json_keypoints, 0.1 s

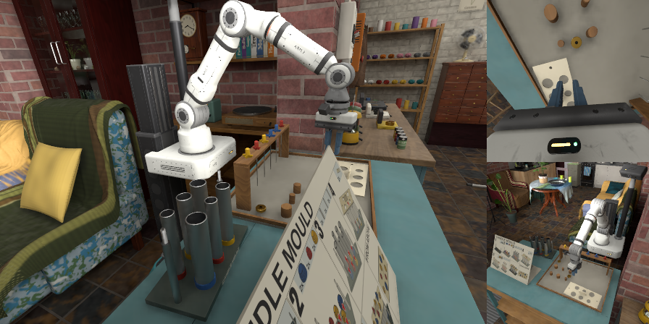R 632 -70 140, 0 0 -100, -97 24 0, 18. Base. Camera 667 -841 416, -38 84 -39, 92 40 -5
{"arm": {"points": [631.8, -69.6, 259.8, 650.2, -74.3, 139.8, 612.9, -65.0, 139.9]}, "base": [0.0, 0.0, 0.000]}

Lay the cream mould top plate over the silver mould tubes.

{"arm": {"points": [661.3, -25.3, 248.9, 680.5, -28.6, 129.0, 642.6, -22.3, 128.9]}, "base": [0.2, 0.0, 0.000]}
